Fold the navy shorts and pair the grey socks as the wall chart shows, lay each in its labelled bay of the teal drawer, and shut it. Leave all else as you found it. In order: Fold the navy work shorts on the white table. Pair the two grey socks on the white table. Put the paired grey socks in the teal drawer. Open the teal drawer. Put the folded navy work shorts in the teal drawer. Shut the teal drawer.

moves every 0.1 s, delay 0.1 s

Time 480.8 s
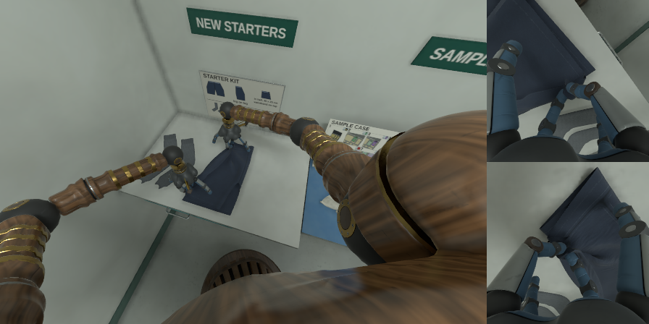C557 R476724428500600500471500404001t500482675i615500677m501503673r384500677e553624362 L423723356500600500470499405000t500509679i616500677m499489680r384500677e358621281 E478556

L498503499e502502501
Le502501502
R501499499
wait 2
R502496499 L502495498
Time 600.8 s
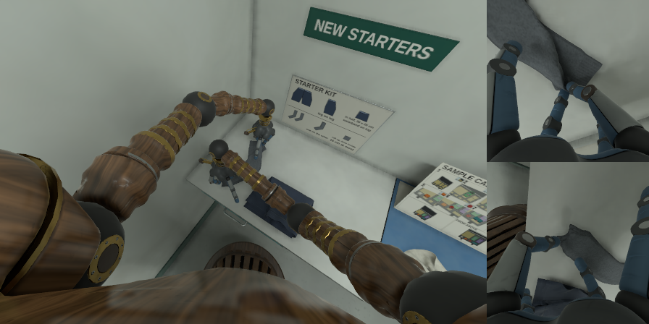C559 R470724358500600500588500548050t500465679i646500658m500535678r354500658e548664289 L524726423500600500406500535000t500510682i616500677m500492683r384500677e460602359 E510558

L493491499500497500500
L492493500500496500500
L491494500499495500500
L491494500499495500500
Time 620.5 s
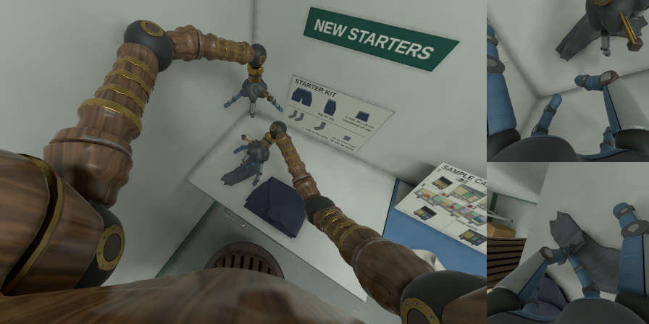C559 R498721376442576470568565535000t500495679i615500677m500514676r384500677e564661295 L508670434500600500489500401046t500532679i646500657m500467679r354500658e438560366 E510558

R509508503499500502500
R507507503
R505506502
R504506500
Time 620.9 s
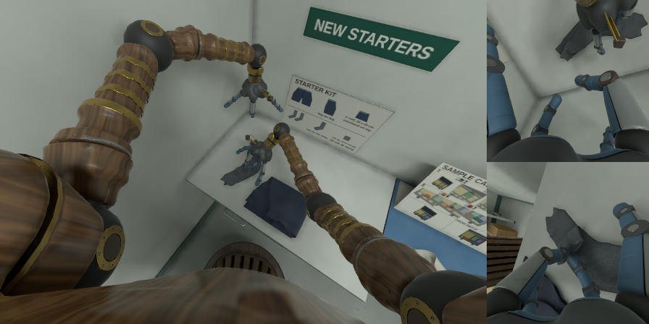C559 R501724378440574469566567534000t500495679i615500677m500514676r384500677e564659297 L508670434500600500489500401046t500532679i646500657m500467679r354500658e438560366 E510558

R503503500
hold
hold
hold
R500500498502500497500t500524482i504500499m500469477r496500499
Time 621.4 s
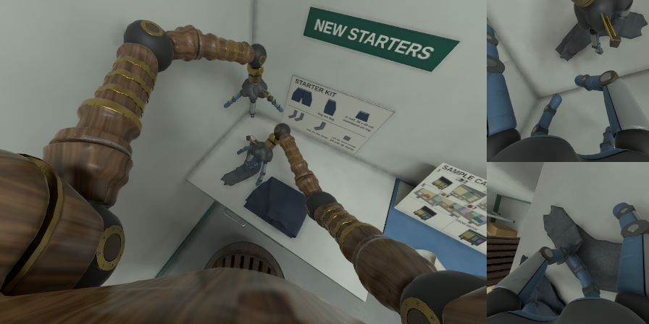C559 R502726378441574469566567534000t500495679i615500677m500514676r384500677e565659298 L508670434500600500489500401046t500532679i646500657m500467679r354500658e438560366 E510558

R500501498503500494500t500502494i516500492m500488491r486500493
R501501499504500493500t500483500i526500484m500509500r478500487
R501500500504500493500t500481500i521500487m500517503r480500487e502499502
R501500500504500493500t500477502i514500489m501521506r484500488
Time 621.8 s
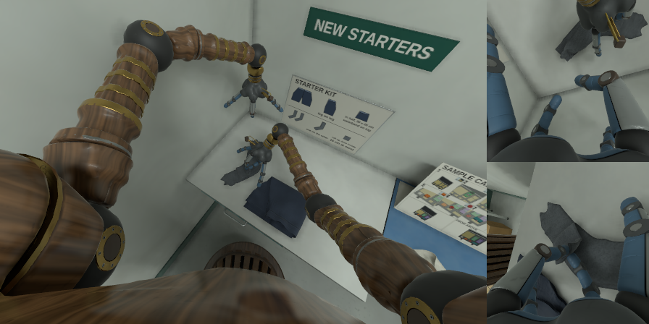C559 R502726378446580472571561536003t500490677i630500669m500512674r371500670e564660296 L508670434500600500489500401046t500532679i646500657m500467679r354500658e438560366 E510558

R501500500504500493500t500488501i507500494m501511504r490500492
R501499499504500493500t500496500m500503501
R502499499504499492500
R502499499505500491500t500501500i501500499
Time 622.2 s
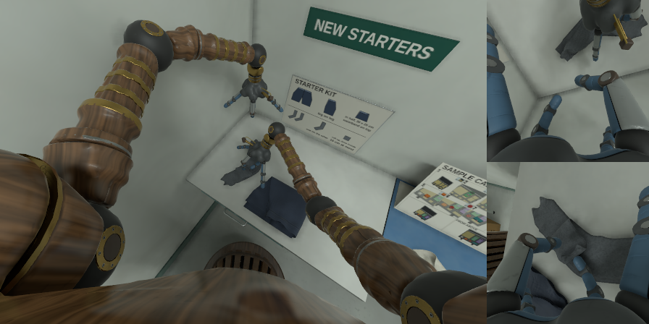C559 R503727379455586477577550540042t500469679i645500658m500530679r354500658e565661294 L508670434500600500489500401046t500532679i646500657m500467679r354500658e438560366 E510558

R502498500505500490500
R503498500505500490500
R503498501505500490500
R503499500505500490500
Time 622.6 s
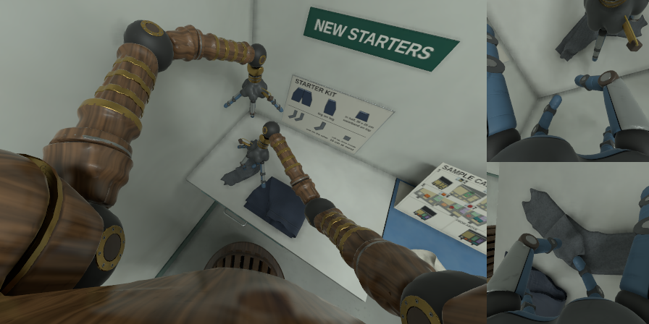C559 R505727380468593484583536543040t500470679i646500658m500530679r354500657e564662293 L508670434500600500489500401046t500532679i646500657m500467679r354500658e438560366 E510558

R503498501505500490500
R503498500505500490500
R504497500505500491500
R504496500504500493500
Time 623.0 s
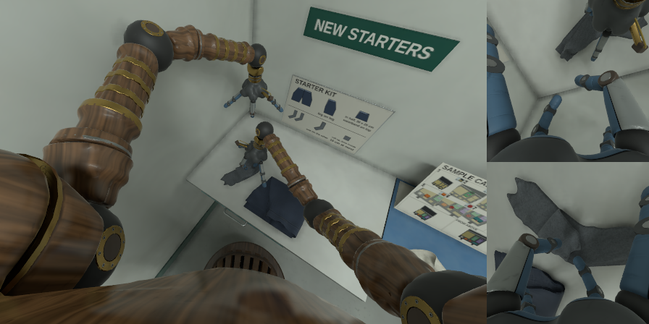C559 R507726381483598491587519545040t500470679i646500657m500530679r354500657e563663292 L508670434500600500489500401046t500532679i646500657m500467679r354500658e438560366 E510558

R503495501503500494500
R503494501503500495500
R503494500503499495500
R502496499
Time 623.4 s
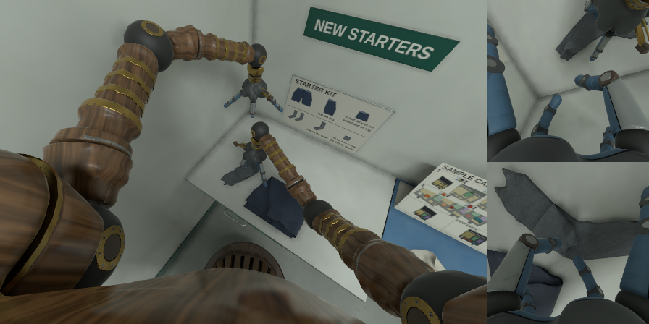C559 R508725382492600497589508545040t500470679i646500657m500530679r354500657e563663292 L508670434500600500489500401046t500532679i646500657m500467679r354500658e438560366 E510558

R501498499500500499500
hold
hold
R501497499500500499500
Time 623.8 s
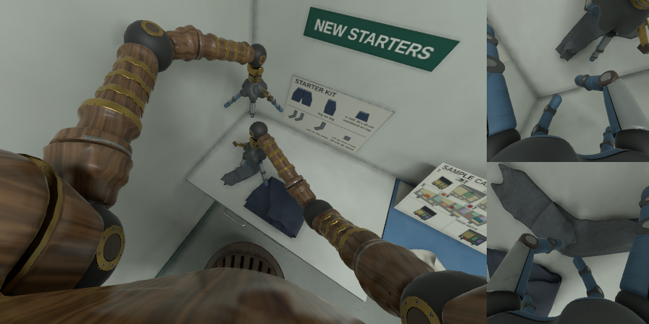C559 R509724382495600498589505546040t500470679i646500657m500530679r354500657e562663292 L508670434500600500489500401046t500532679i646500657m500467679r354500658e438560366 E510558

R500493499501500499500
R499490498501500499500
R498488497501500498500
R496487497501501497500
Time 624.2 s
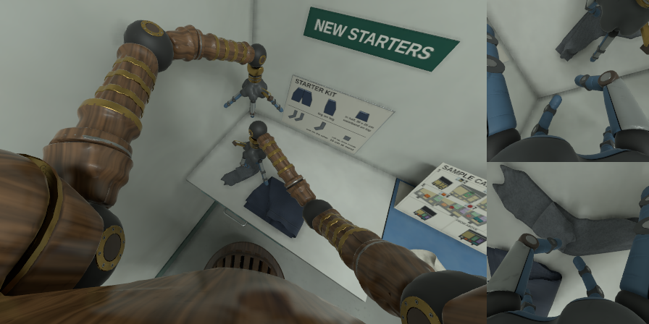C559 R509722382497600498589504546040t500470679i646500657m500530679r354500657e562663292 L508670434500600500489500401046t500532679i646500657m500467679r354500658e438560366 E510558

R494489496501501497500
R491492495501500498500
R488495493e498497505
R484497491
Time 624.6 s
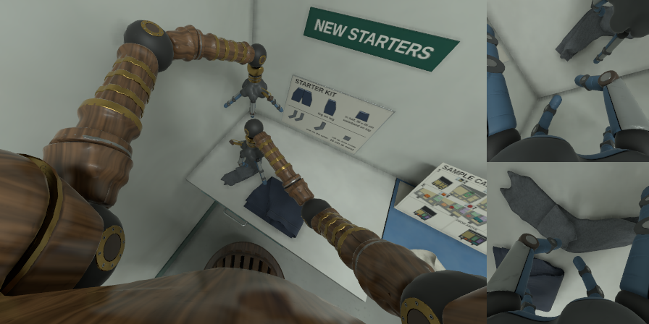C559 R506717380500600500589500545040t500470679i646500657m500530679r354500657e561662293 L508670434500600500489500401046t500532679i646500657m500467679r354500658e438560366 E510558

R480498489
R477498486500500499500
R476498486
R475499486
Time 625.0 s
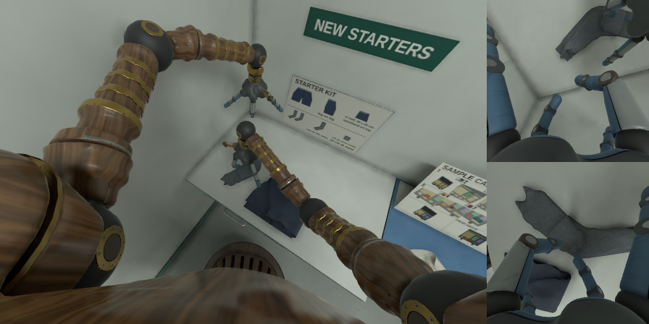C559 R497716376501600500589499545040t500470679i646500657m500530679r354500657e558662293 L508670434500600500489500401046t500532679i646500657m500467679r354500658e438560366 E510558

R476499486
R478499487501500500500
R480500488
R481503488
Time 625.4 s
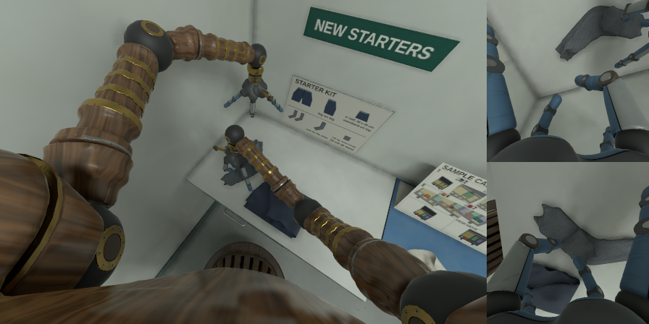C559 R487716371502600501589498545040t500470679i646500657m500530679r354500657e553663292 L508670434500600500489500401046t500532679i646500657m500467679r354500658e438560366 E510558

R481506488500500500500
R481509489500500499500
R482510490
R485510491
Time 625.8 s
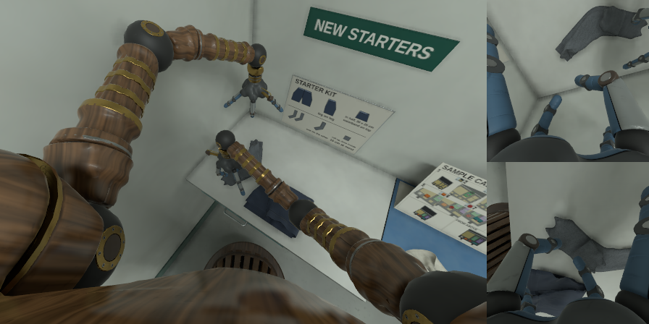C559 R478719366503600501589497545040t500470679i646500657m500530679r354500657e549663292 L508670434500600500489500401046t500532679i646500657m500467679r354500658e438560366 E510558

R488509492e496498502
R491507493501499500500e498498503
R495505496
R498502497
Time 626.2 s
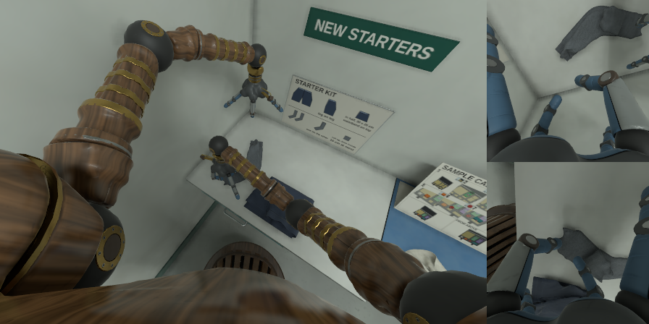C559 R472723363504600501589496545040t500470679i646500657m500530679r354500657e547662292 L508670434500600500489500401046t500532679i646500657m500467679r354500658e438560366 E510558

hold
hold
hold
R500501499
R500503499
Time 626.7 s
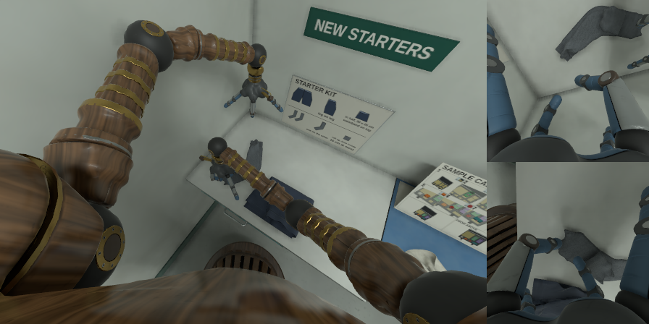C559 R471724362504600502589496546040t500470679i646500657m500530679r354500657e547662292 L508670434500600500489500401046t500532679i646500657m500467679r354500658e438560366 E510558

R501505499
R501507499
R501510499
R501511499
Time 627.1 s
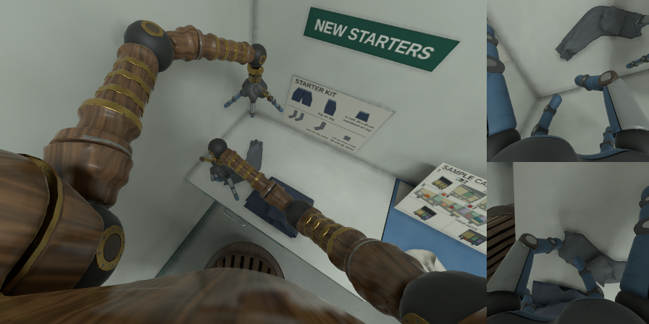C559 R471727363504600502589496546040t500470679i646500657m500530679r354500657e546663291 L508670434500600500489500401046t500532679i646500657m500467679r354500658e438560366 E510558

R500510499501500500500
R500508498
R501506498
R501503499
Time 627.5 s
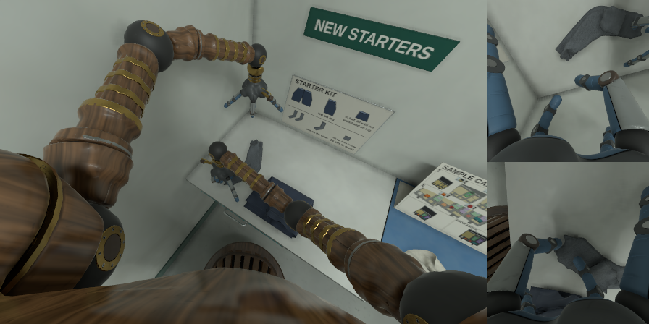C559 R471731362504600502589496546040t500470679i646500657m500530679r354500657e546663291 L508670434500600500489500401046t500532679i646500657m500467679r354500658e438560366 E510558

R501501499
hold
R500499499500500499500
R500499499
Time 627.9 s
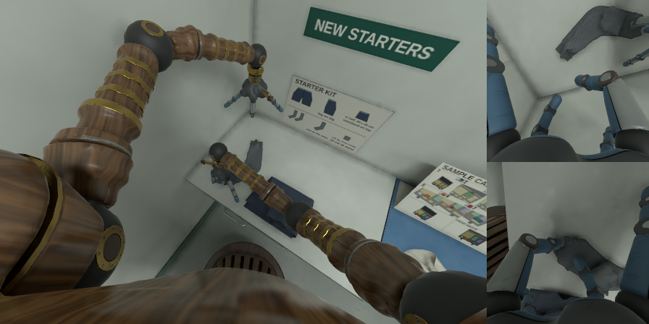C559 R471733363504600502589496546040t500470679i646500657m500530679r354500657e546663290 L508670434500600500489500401046t500532679i646500657m500467679r354500658e438560366 E510558

hold
hold
R501500499
R501501499
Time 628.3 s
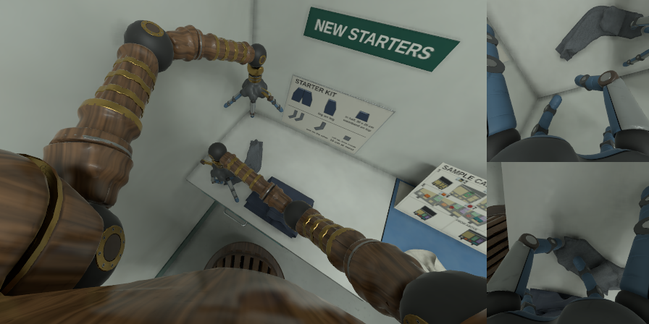C559 R471733363505600502589495546040t500470679i646500657m500530679r354500657e545663291 L508670434500600500489500401046t500532679i646500657m500467679r354500658e438560366 E510558

R501502499
R501502499
hold
R502502499
hold
Rt500499501
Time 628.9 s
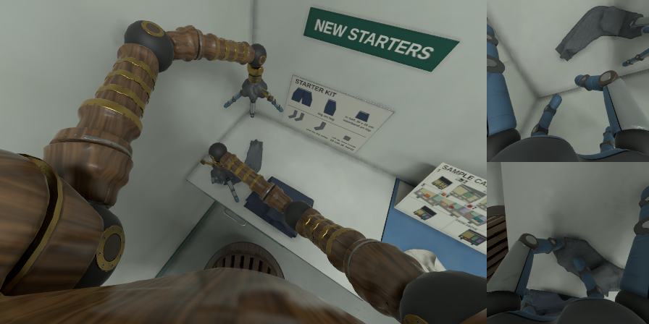C559 R471733363504600502589495546040t500471678i646500657m500530679r354500657e545663291 L508670434500600500489500401046t500532679i646500657m500467679r354500658e438560366 E510558

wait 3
Rt500504501m500495500
R503502500t500504500
R505503500500501500500t500505500m500495500
R505502500t500505500m500494500
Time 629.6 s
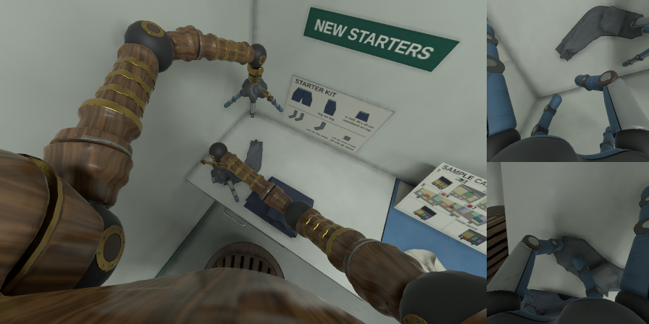C559 R471733363504600502589496546032t500474679i646500657m500526679r354500657e546663291 L508670434500600500489500401046t500532679i646500657m500467679r354500658e438560366 E510558

R505502500t500505500m500495500
R505502500t500505500m500495500
R504502500500500500500t500505500m500495500
R504502500t500504500m500495500
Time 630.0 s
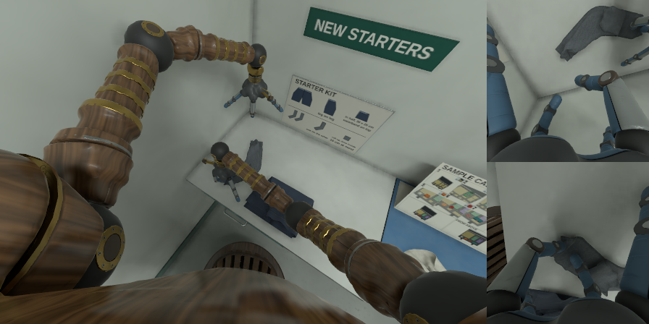C559 R473733364503600502589496545020t500480679i646500657m500519679r354500657e546663291 L508670434500600500489500401046t500532679i646500657m500467679r354500658e438560366 E510558

R504502500t500505500m500495500
R504502500t500504500m501495500
R504502500500500501500t500504500m501496500
R504502499t500504500m501496500
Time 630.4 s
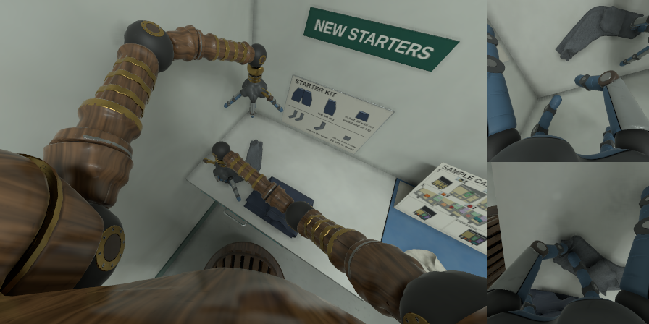C559 R474733364503600502589496545009t500486679i646500657m499514678r354500657e547663291 L508670434500600500489500401046t500532679i646500657m500467679r354500658e438560366 E510558

R504502499t500504500m501496500
R504502500t500504500m500496501
Rt500505500m500496501
R503502499t500506499m500495502
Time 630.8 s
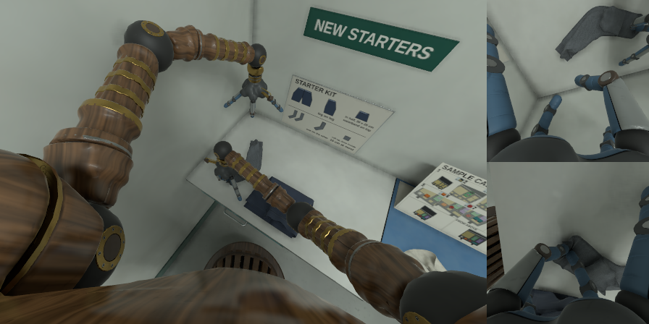C559 R475733365502600502589497545000t500489680i646500657m500508679r354500657e548664290 L508670434500600500489500401046t500532679i646500657m500467679r354500658e438560366 E510558

Rt500507496i500500501m500490497
Rt500521487i496500504m500474483r504500503
R502503498t500532478i492500506m501461468r507500506
R501502498t500535475i492500506m501457463r508500506
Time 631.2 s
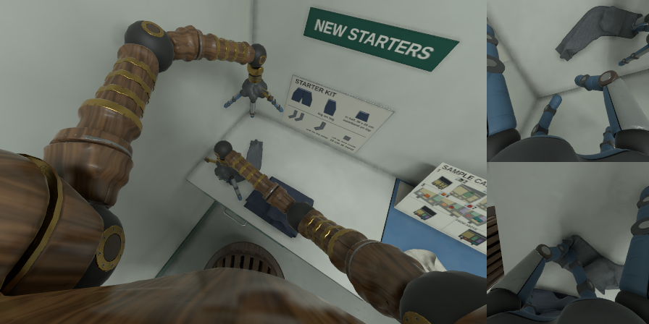C559 R475733365502600502589497545000t500489681i644500659m500505680r357500660e548664290 L508670434500600500489500401046t500532679i646500657m500467679r354500658e438560366 E510558

Ri492500506r508500506
Ri492500506r508500506
Ri492500505r508500505
Ri492500505r508500505
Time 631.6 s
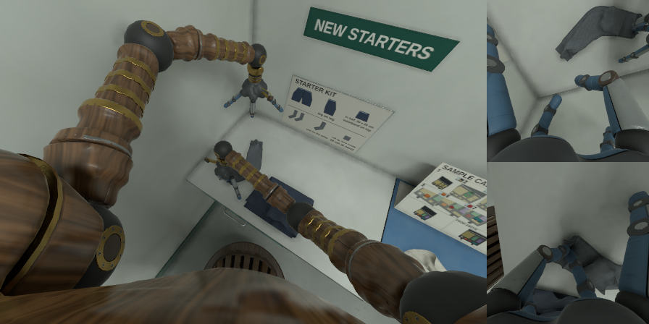C559 R475733365502600502589497545000t500492680i633500668m500504679r366500667e548664290 L508670434500600500489500401046t500532679i646500657m500467679r354500658e438560366 E510558

Ri492500505r508500505
R501498499500500501500i492500505r508500505
R502496499499500502500i491500505r509500505
R504494499498500503500i492500504
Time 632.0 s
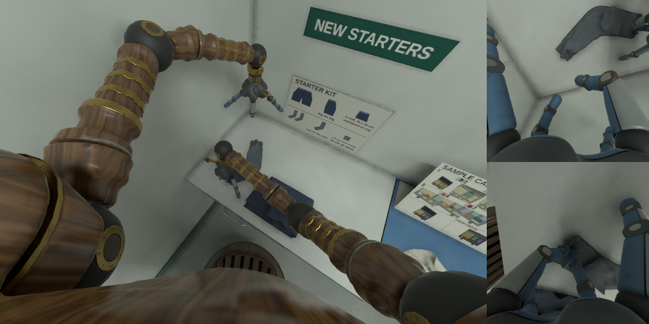C559 R475733365502600502589497545000t500492680i624500673m500504679r375500673e548664290 L508670434500600500489500401046t500532679i646500657m500467679r354500658e438560366 E510558

R506490500497500504500r505500502
R508487501497500505500i496500501r504500502
R508486502497499507500r503500501
R510486503496499508500
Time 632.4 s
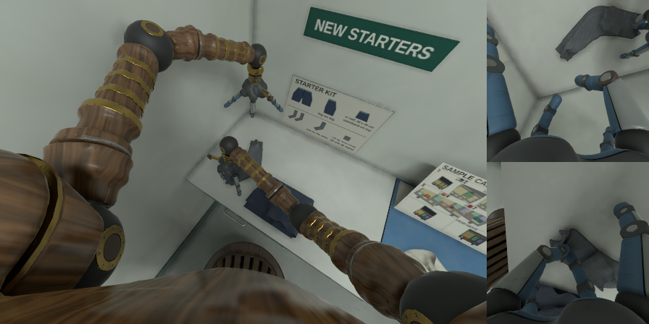C559 R477728365495600497589506545000t500492680i615500677m500504679r383500677e550664289 L508670434500600500489500401046t500532679i646500657m500467679r354500658e438560366 E510558

R511488504495500508500
R512490505495500509500t500524484i501500500m500470475
R513491506495500510500i504500499r497500499
R512493505495500509500i505500498r495500498
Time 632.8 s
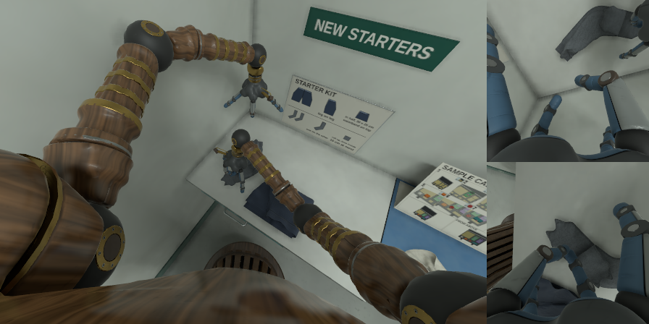C559 R482723368481598490587521545000t500492680i616500677m500504679r384500677e554665289 L508670434500600500489500401046t500532679i646500657m500467679r354500658e438560366 E510558

R511495504496500508500t500521486i494500502m500473479r505500502
R509496503497500506500t500516490i491500504m500480485r509500504
R508498502498500504500t500510493i491500504m500487490r509500504
R505499502498500503500t500505496i491500503m500494495r509500503
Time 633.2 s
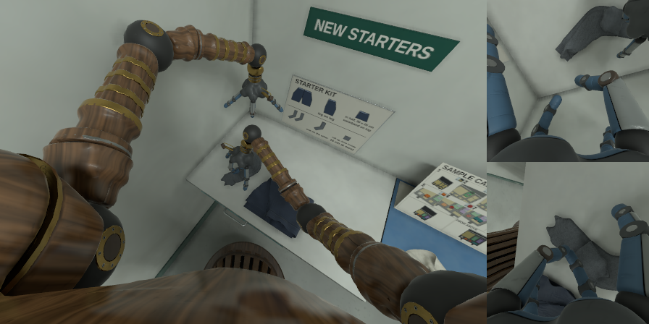C559 R485721370471594485584533543000t500492679i612500679m499506679r388500679e557665289 L508670434500600500489500401046t500532679i646500657m500467679r354500658e438560366 E510558

Rt500501498i499500500m500498498r501500500
Ri510500496r490500496
Ri517500493r483500493
Ri517500492r484500492
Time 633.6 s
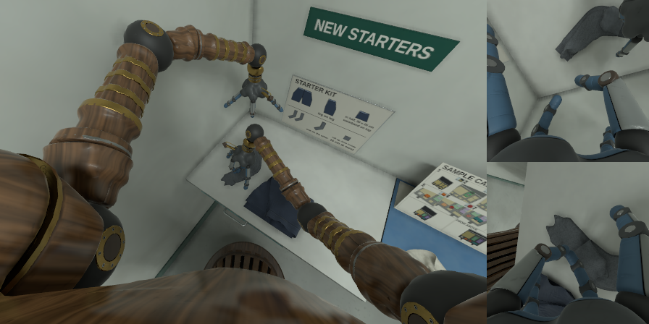C559 R486721370469594483583535543000t500491678i614500678m499507678r386500678e557664290 L508670434500600500489500401046t500532679i646500657m500467679r354500658e438560366 E510558

R500499498501500499500t500500499i512500494m500500499r488500493
R499499497t500489501i514500492m500511501r486500491
R497500496502500497500t500476502i516500489m500523501r484500490
R496500496502500496500t500478500i515500489m500524501r486500490
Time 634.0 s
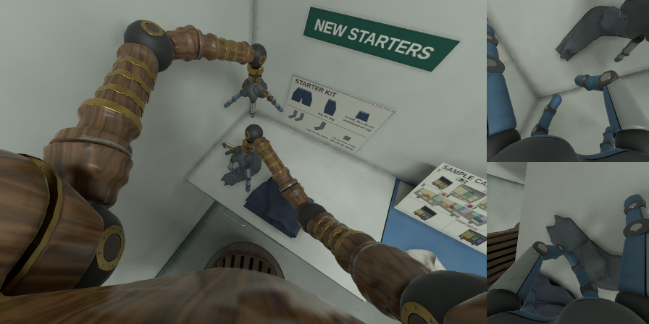C559 R486721370470594484584533543009t500484679i633500668m499512678r368500668e557665289 L508670434500600500489500401046t500532679i646500657m500467679r354500658e438560366 E510558

R494500495503500495500i511500491r490500492
R493501494504500493500t500497499
R493503493504500493500i502500498m500502500
R493504494504500493500t500501500r496500497
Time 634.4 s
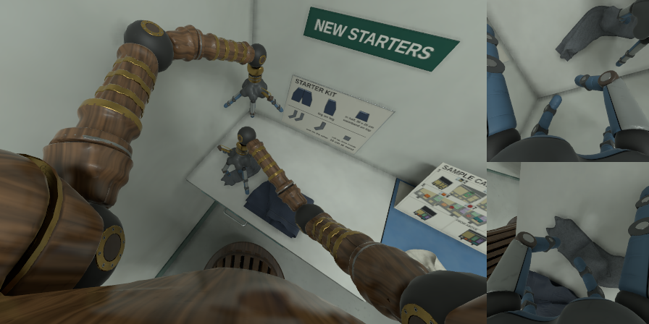C559 R483722368479597489586523545046t500467678i646500658m499533679r357500660e555665288 L508670434500600500489500401046t500532679i646500657m500467679r354500658e438560366 E510558

R494504494504500493500t500501500
R494504495504500492500t500501500m501499500
R494505495504500493500t500501500r499500499
R495505495504500494500m500499500
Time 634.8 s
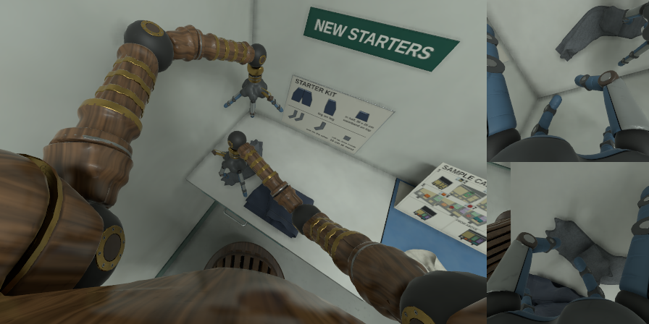C559 R480725366490599495588511546045t500468678i646500658m500532679r354500657e553665288 L508670434500600500489500401046t500532679i646500657m500467679r354500658e438560366 E510558

R496507496503500495500t500501500m500499500
R495509496502500496500
R496510496502500497500
R498510497502500498500
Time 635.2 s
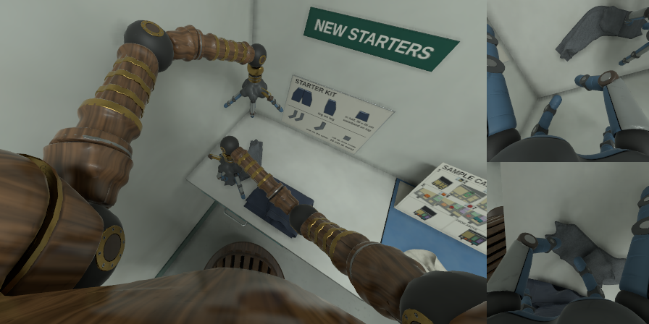C559 R478728365498600499589503546043t500469678i646500658m500531679r354500657e550665288 L508670434500600500489500401046t500532679i646500657m500467679r354500658e438560366 E510558

R499508498
R499506498501500499500
R499504498
R500501499
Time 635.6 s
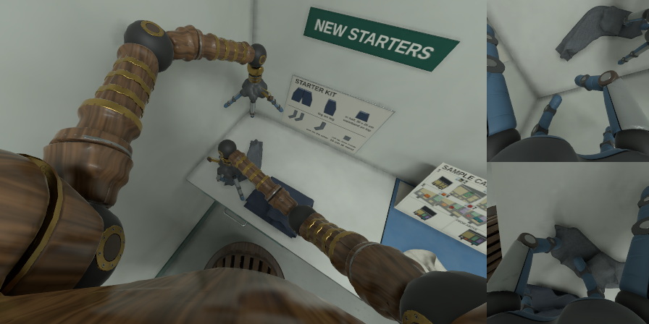C559 R478732365500600500589500546043t500469678i646500658m500531679r354500657e549665288 L508670434500600500489500401046t500532679i646500657m500467679r354500658e438560366 E510558

R501499499500500500500
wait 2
R501500499
R501501499
R501502499
